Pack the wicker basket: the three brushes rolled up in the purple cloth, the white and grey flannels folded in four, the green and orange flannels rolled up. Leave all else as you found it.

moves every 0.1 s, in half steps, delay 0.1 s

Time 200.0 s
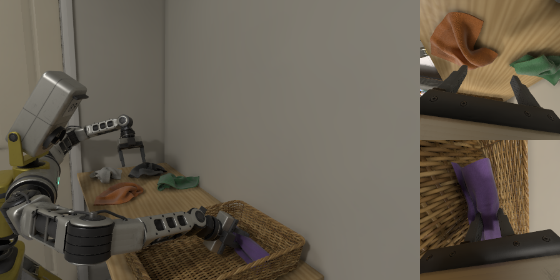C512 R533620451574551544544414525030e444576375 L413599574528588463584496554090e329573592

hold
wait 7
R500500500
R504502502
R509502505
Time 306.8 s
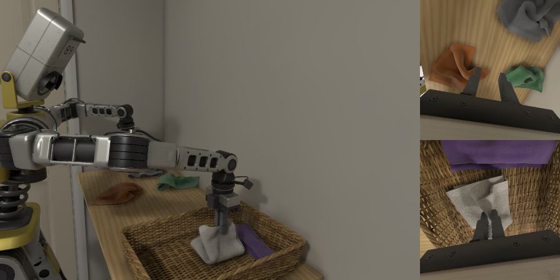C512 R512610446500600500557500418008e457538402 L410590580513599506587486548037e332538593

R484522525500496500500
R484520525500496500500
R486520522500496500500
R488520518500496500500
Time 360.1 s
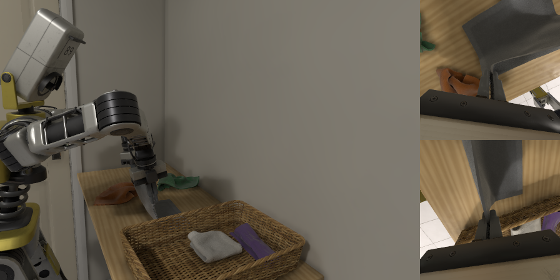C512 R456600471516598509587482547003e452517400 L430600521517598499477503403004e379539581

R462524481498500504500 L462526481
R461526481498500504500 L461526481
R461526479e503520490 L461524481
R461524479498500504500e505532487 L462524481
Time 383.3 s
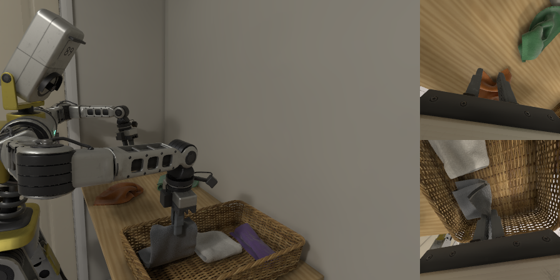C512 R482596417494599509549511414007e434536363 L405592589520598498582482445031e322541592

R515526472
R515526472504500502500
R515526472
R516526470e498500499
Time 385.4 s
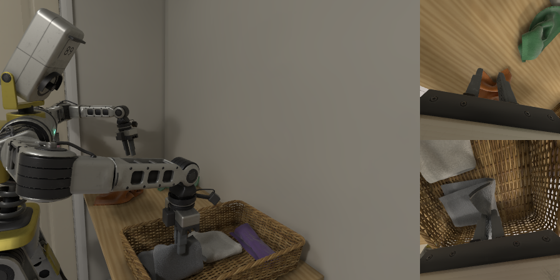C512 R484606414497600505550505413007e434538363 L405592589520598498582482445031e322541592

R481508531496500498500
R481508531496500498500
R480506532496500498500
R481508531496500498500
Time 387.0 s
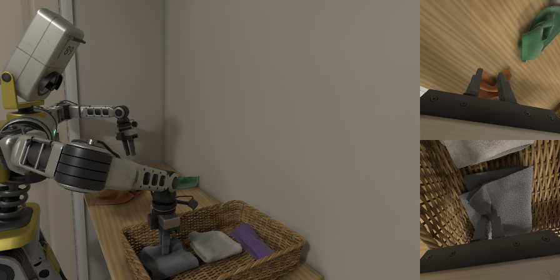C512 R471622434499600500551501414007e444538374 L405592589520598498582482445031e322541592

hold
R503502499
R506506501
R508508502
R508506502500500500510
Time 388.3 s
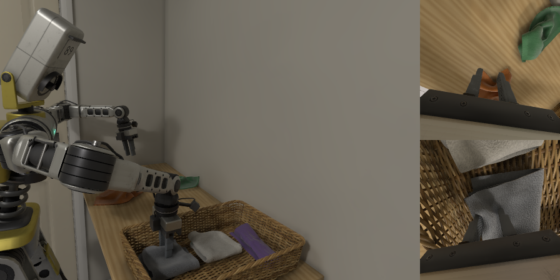C512 R472624437498600503551504414034e445539375 L405592589520598498582482445031e322541592

R496500507505498503500
R497502505505500503506
R497502505504500502500
R497498505504500502500
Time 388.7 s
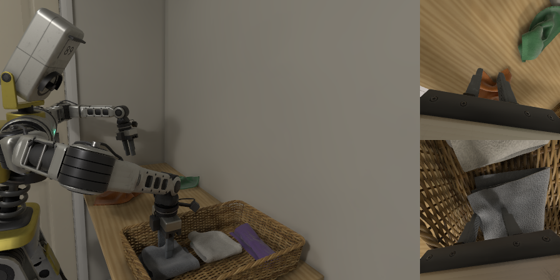C512 R471624438496600506551507414046e445539375 L405592589520598498582482445031e322541592

R497482505
R499466502
R501458498
R501458498
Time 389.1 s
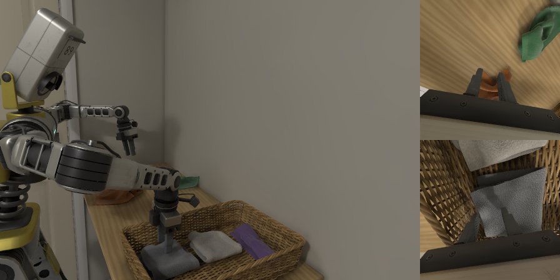C512 R471619438496600507551509414046e444539374 L405592589520598498582482445031e322541592

R501458498e491482491
R501462498
R500476500
hold
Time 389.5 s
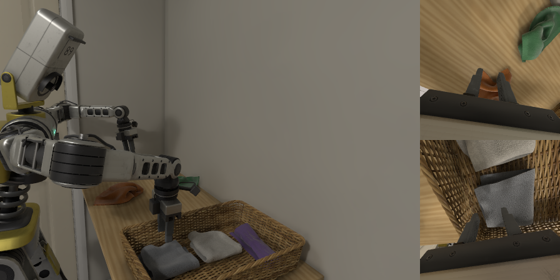C512 R471610438496600507551509414046e442536372 L405592589520598498582482445031e322541592

hold
hold
R503488504504492500494 L511500488504484497500
R503474506508484502500 L522500476505470496500
R505468507508482502500 L527500472505464496500
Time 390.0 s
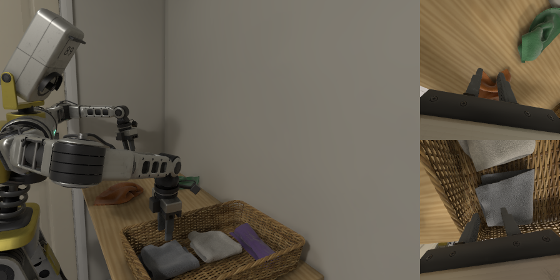C512 R471609438495600509553510416040e442535372 L406592588521598500584482449031e323541592

R504468509509480500500 L528502474505464496500
R504468509511480501500 L526502473506464494500
R504468509510482503500 L527500472506464494500
R504468509510482503500 L527500472505464496500
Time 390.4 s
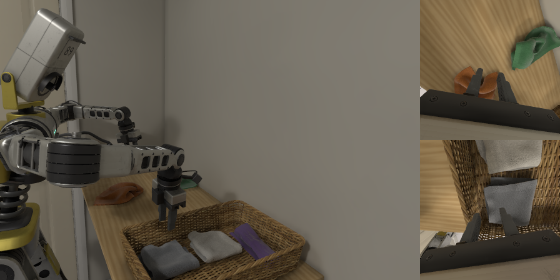C512 R472602440492599515565516425040e441535370 L412592582523597510594481472031e329541593

R504470509510480503500 L526502473505466496500
R504470509509480500500 L526502473505466496500
R506470510511482501500 L526500473505464496497
R504476514513480501500 L524504477507468492500
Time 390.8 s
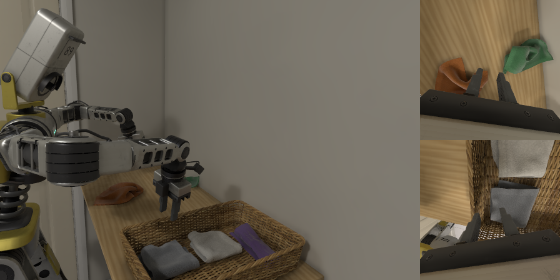C512 R473595442488597520574522437040e441534370 L418593576522595520597478497031e339540594

R501484519518476501500 L522508480509472489500e542496494
R500488521521474500500 L521510482509472487500
R500488521521474500500 L523510483509472487500
R500488521521476500500 L522510480510472490500
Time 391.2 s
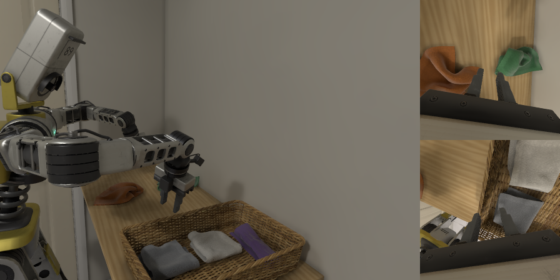C512 R473591446483594530584529454040e441534371 L423594572524592531594470518028e349540593

R502486522521476500500 L521510482510472490500
R503486520521474500500e503496504 L521510482509474487500
R500488521521474500500 L521510482509474487500
R500488521522476498500 L521510482510472490500
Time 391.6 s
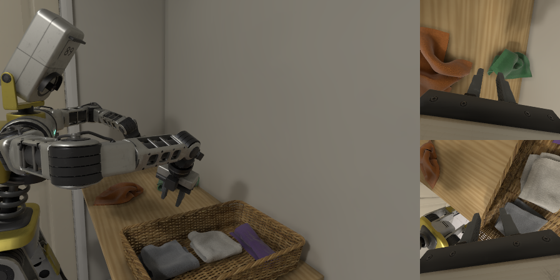C512 R474588450477588541591535476040e442535372 L428596568524587543585460534028e360541590

R501488519522476498500 L521510482510472490500
R501486519521474500500 L522510480511472488500
R500486521521474500500 L521510482509474487500
R500488521521476500500 L523510483509474487500
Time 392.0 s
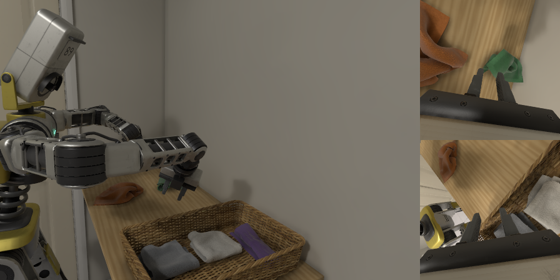C512 R474585455469581549593536499040e444536374 L433598564521581554573450547028e372544585

R500490521522476501496 L522512485511474488500
R498494524524478497500 L519518490510478485500
R495500525525482496500 L516522500511482483500e524516481
R492502527527484497500 L513526505512484482500e521512482
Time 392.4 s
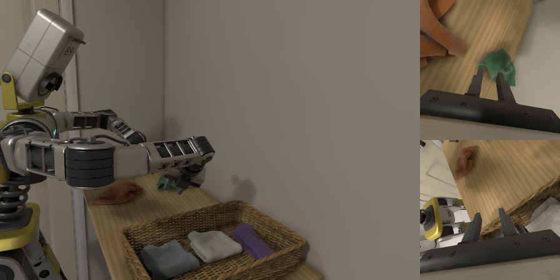C512 R474583459460573556591534522036e446538377 L438601561518575564558439555028e381548579

R493504526527486497500 L515526506513486480500e519518483
R494506527528486495500 L516526504512486482500
R493504526528484495500 L514526503512484482500
R493504526528484495500 L516526504511484481500
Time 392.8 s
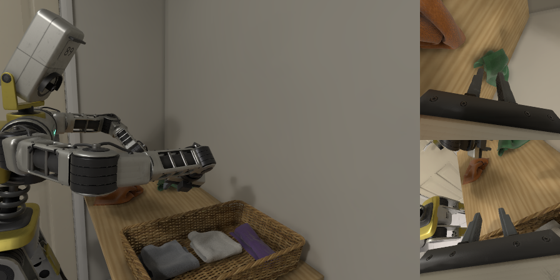C512 R472584465455562564589525539036e447542378 L441607562519565573542427554028e386552575

R494504527527484497500 L516526504511486481500
R494504527527484497500 L515526506513486480500
R493504526527484497500 L515526506513484480500
R493504526528486495500 L513526505512484482500
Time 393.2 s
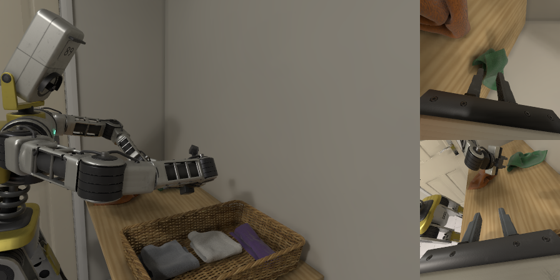C512 R471584471448549570584512554036e449547382 L444613563519555581524417551028e389558570

R494504524527486497500 L512524502511486483500
R496502516517492498500 L508516502508492490500
L504506502502498496500
R500500500500500500500
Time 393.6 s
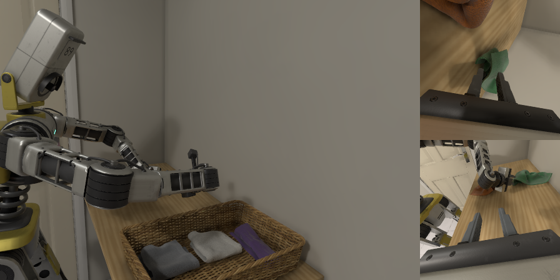C512 R469585476442537573578500562036e451551386 L447618564517546587509411546028e393564565

hold
R500500500
hold
L504504509
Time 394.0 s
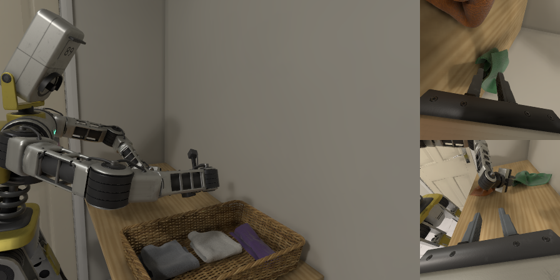C512 R469585476442537573578500562036e451551386 L447618564517547587509412546028e392564565

L507508520
L509512525
L510512524
L510510524
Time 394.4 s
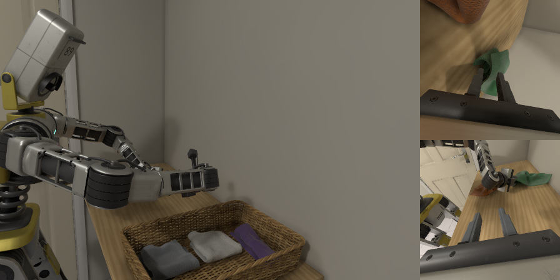C512 R469585476442537573578500562036e451551386 L448619568517547587509412546028e392564565

L510510524
L510512524
L508510523
L504506514
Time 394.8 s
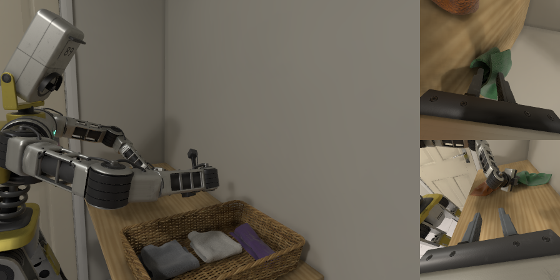C512 R469585476442537573578500562036e451551386 L451622573517547587509412546028e391564566

hold
hold
L500498500500500500473
hold
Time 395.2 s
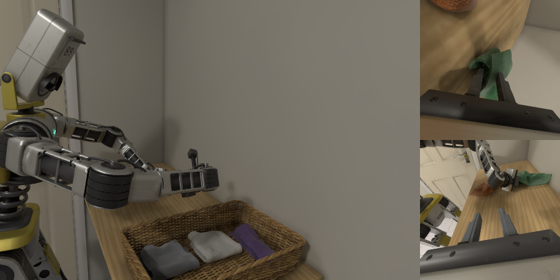C512 R469585476442537573578500562036e451551386 L451622574517547587509412546028e391565566

hold
hold
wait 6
L502468501493508501500e494470519
L504436500485514503500
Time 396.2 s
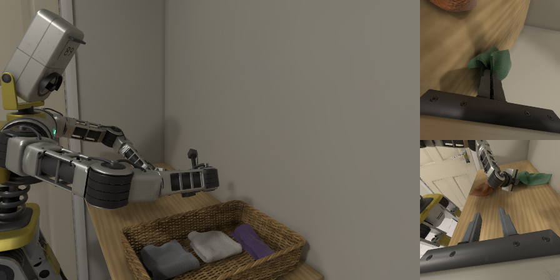C512 R469585476442537573578500562036e451551386 L451622574517547587509412546003e391564566

L505422503481516505500
L504422502483516506500
L503418495483520506500
L502416488484524505500
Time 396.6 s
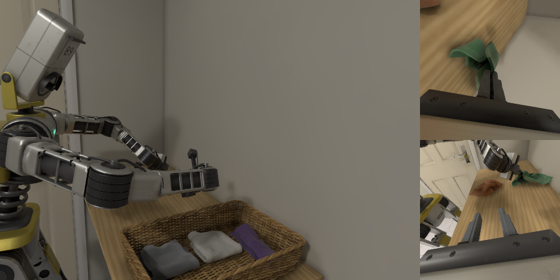C512 R469585476442537573578500562036e451551386 L452607575525557578517418555003e385553575

L502414485484524505500e466446529
Re500498500 L501414487484524505500e466446525
L503416486484524505500e465454522
L502418485484524505500e468460517
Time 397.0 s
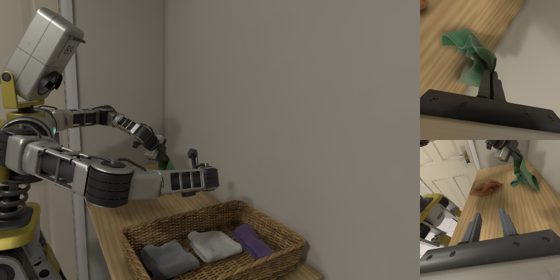C512 R469585476442537573578500562036e451551386 L452588572536567565531426560003e377541582

L502414485484524505500
L500416484485524506500
L496424477487522507500
L494432469489520508500
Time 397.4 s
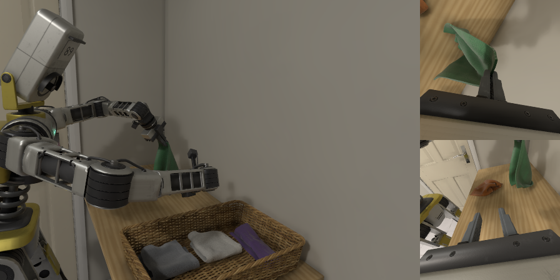C512 R469585476442537573578500562036e451551386 L452569568544576549545435561003e371533585

L494438465492518507500
L493438464492518507500
L493438464489518508500
L493438464489518508500e504466489
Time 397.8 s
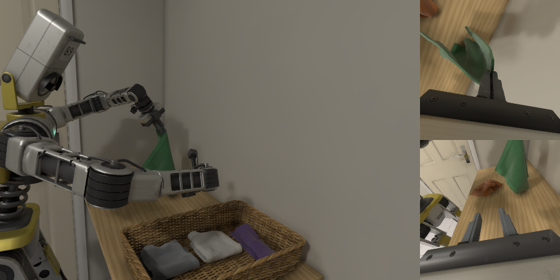C512 R469585476442537573578500562036e451551386 L451555561546581536557442559003e370527584

L494438465491518509500
L493440464492518507500
L488456459492516507500
L487474454492514507500
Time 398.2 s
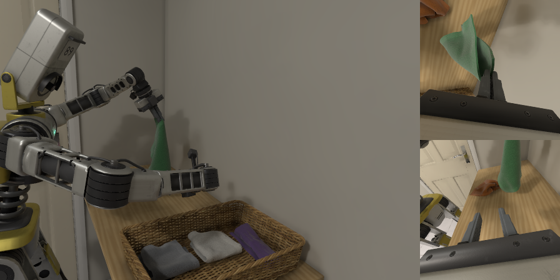C512 R469585476442537573578500562036e451551386 L449541553545586524567450554003e372521581

L488482452492514507500
L489482450492514507500
L486482451493512508500
L487482454493512508500
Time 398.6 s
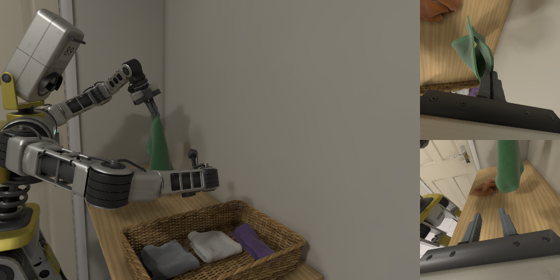C512 R469585476442537573578500562036e451551386 L446536542543589514575457549003e374518579

L490490465492508507500
L494500478493504505500
L494504485495502504500
L496504486495502504500
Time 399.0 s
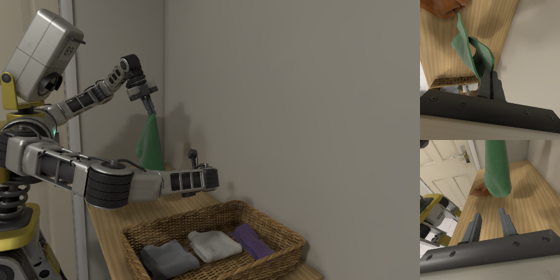C512 R469585476442537573578500562036e451551386 L444534535539592507580463547003e377516576

hold
L499502497
hold
hold
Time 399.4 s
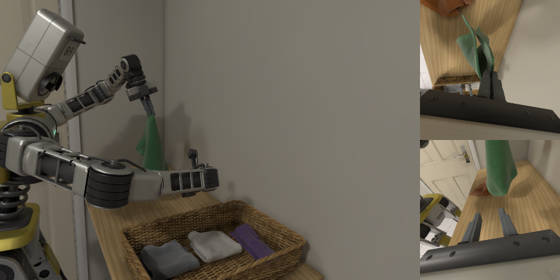C512 R469585476442537573578500562036e451551386 L444535533537593504581465547003e378517576

hold
hold
hold
hold
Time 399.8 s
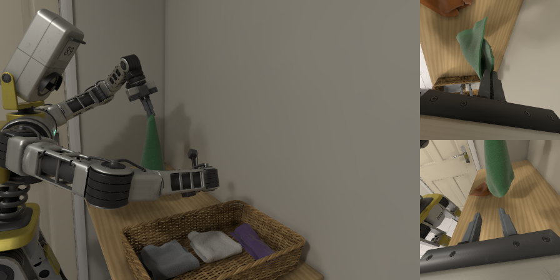C512 R469585476442537573578500562036e451551386 L443535533537593504581465547003e378517576

hold
hold
hold
hold
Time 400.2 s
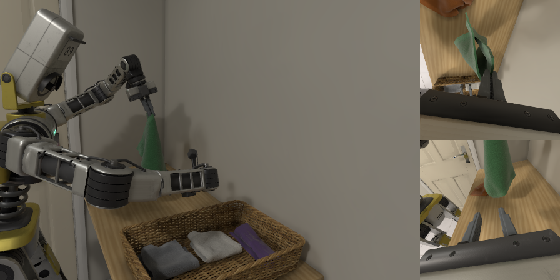C512 R469585476442537573578500562036e451551386 L443535533537593504581465547003e378517576

hold
hold
hold
hold
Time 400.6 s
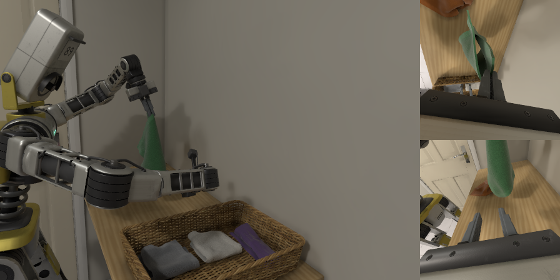C512 R469585476442537573578500562036e451551386 L443535533538593504581465547003e378517576

hold
hold
hold
hold
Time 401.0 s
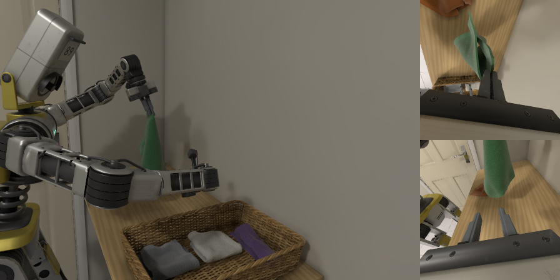C512 R469585476442537573578500562036e451551386 L443535533538593504581465547003e378517576

hold
hold
hold
hold
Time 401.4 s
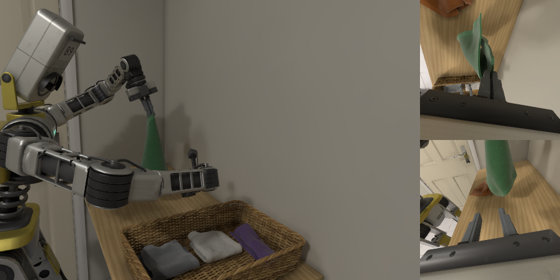C512 R469585476442537573578500562036e451551386 L443535533538593504581465547003e378517576

hold
hold
hold
hold
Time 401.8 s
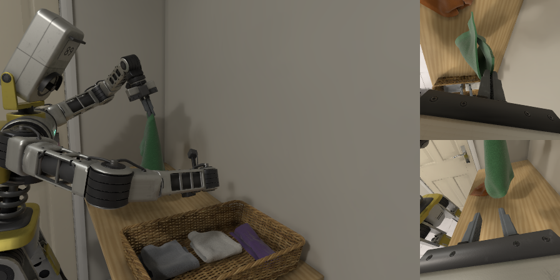C512 R469585476442537573578500562036e451551386 L443535533538593504581465547003e378517576

hold
hold
hold
hold
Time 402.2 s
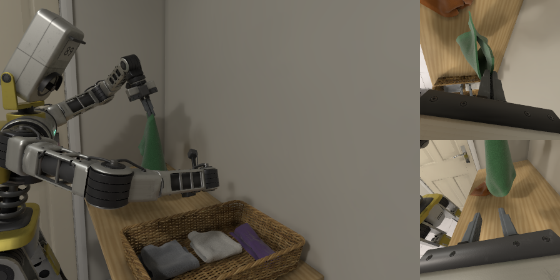C512 R469585476442537573578500562036e451551386 L443535533538593504581465547003e378517576

hold
hold
hold
hold
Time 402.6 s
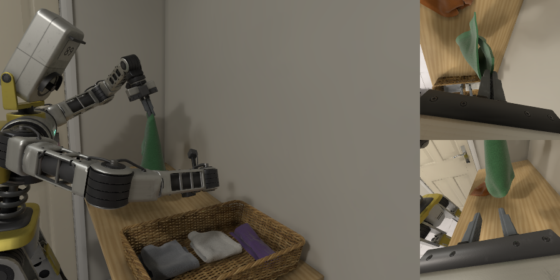C512 R469585476442537573578500562036e451551386 L443535533538593504581465547003e378517576

hold
hold
hold
hold
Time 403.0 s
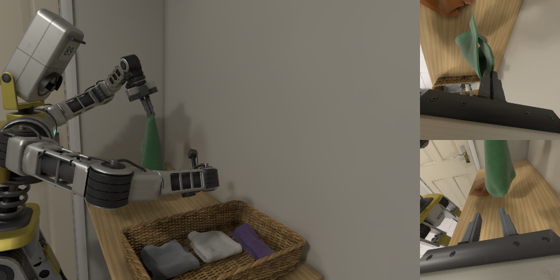C512 R469585476442537573578500562036e451551386 L443535533538593504581465547003e378517576

hold
hold
hold
hold
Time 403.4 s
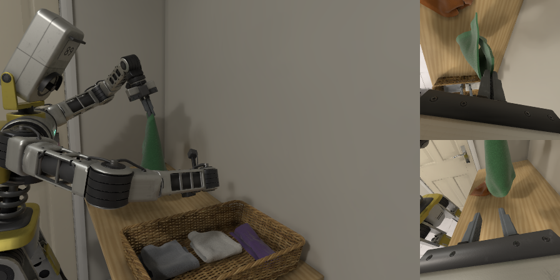C512 R469585476442537573578500562036e451551386 L443535533538593504581465547003e378517576

hold
hold
hold
hold
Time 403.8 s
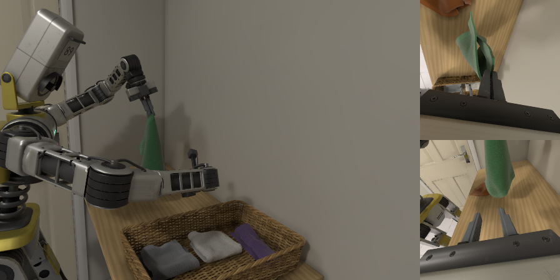C512 R469585476442537573578500562036e451551386 L443535533538593504581465547003e378517576

hold
hold
hold
hold
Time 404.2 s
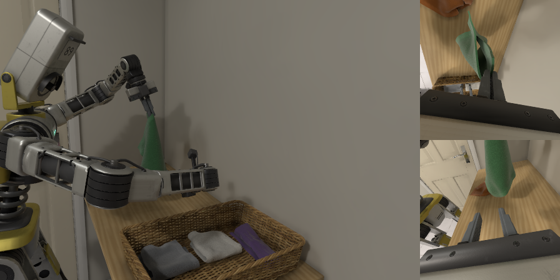C512 R469585476442537573578500562036e451551386 L443535533538593504581465547003e378517576

hold
hold
hold
hold
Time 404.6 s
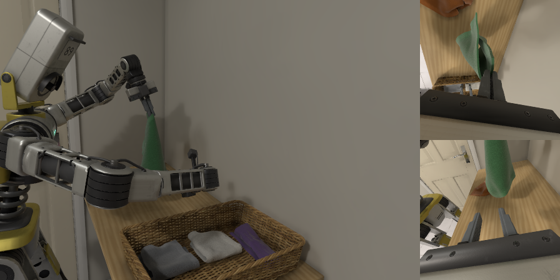C512 R469585476442537573578500562036e451551386 L443535533538593504581465547003e378517576

hold
hold
hold
hold
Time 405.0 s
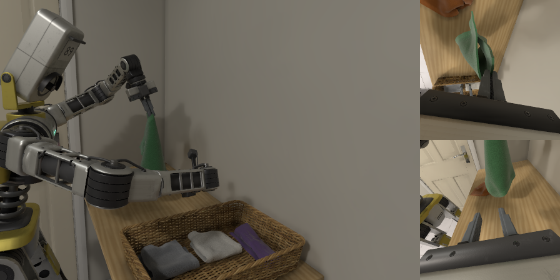C512 R469585476442537573578500562036e451551386 L443535533538593504581465547003e378517576

hold
L499500502495486502500
L501500503487472502500
L501500503486468501500
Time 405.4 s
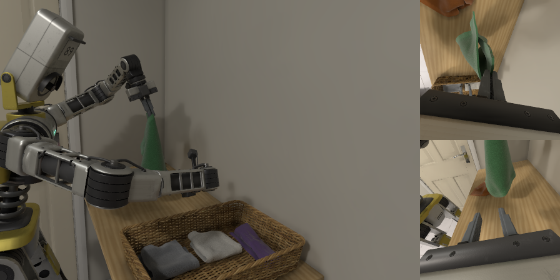C512 R469585476442537573578500562036e451551386 L443535533537593505579466551003e378517576

L500502504486468501500e496494500
L502500505487468502500
L502500505487468502500
L501500503486468501500
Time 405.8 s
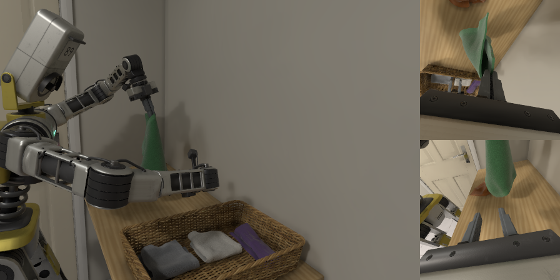C512 R469585476442537573578500562036e451551386 L444535534535594504565473572003e377516576

L500500504486468501500
L500500504486468501500
L500500504486468501500
L500500504486468501500
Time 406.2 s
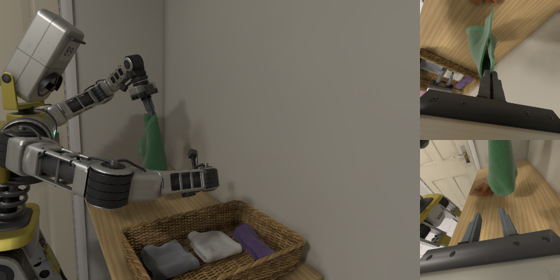C512 R469585476442537573578500562036e451551386 L444535535533594502545482587003e377516576

L500500504487468502500
L502502505487468502500
L503502504486470501500
L501500503486470501500
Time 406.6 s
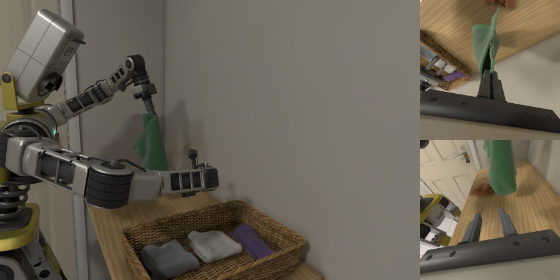C512 R469585476442537573578500562036e451551386 L444535536532595500523492597003e377516576

L500500504486468501500e494494503
L500500504487468502500
L500500504487468502500
L501500503486468501500
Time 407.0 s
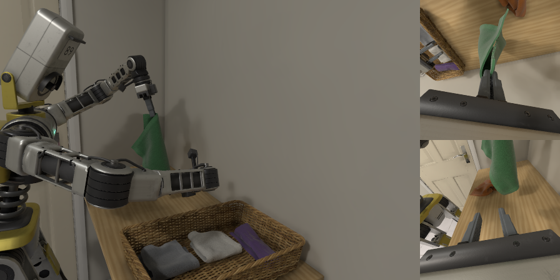C512 R469585476442537573578500562036e451551386 L444535537531595498500503600003e376516577

L503500504486468501500
L502500505487468502500
L500502504489466503500
L500502504489464503500
